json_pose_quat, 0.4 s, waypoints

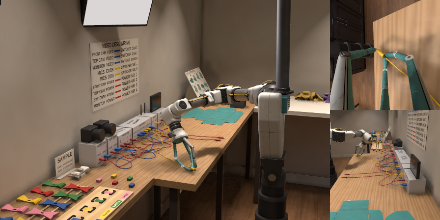R 389 -48 16, -49 38 -78, 62 -48 -62, 22, tips 0 -40 200, 6 4 200, -6 3 199. Base. Camera -145 1704 717, 35 -91 -22, -93 -36 0
{"arm": {"position": [0.389, -0.048, 0.016], "rotation": [0.295, -0.847, -0.417, 0.145], "gripper": 0.022, "thumb": [0.000, -0.040, 0.200], "index": [0.006, 0.004, 0.200], "middle": [-0.006, 0.003, 0.199]}, "base": [0.000, 0.000, 0.000]}

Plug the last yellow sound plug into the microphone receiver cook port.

{"arm": {"position": [0.388, -0.046, 0.018], "rotation": [0.310, -0.842, -0.416, 0.151], "thumb": [0.000, -0.039, 0.200], "index": [0.005, 0.004, 0.199], "middle": [-0.004, 0.003, 0.199]}}
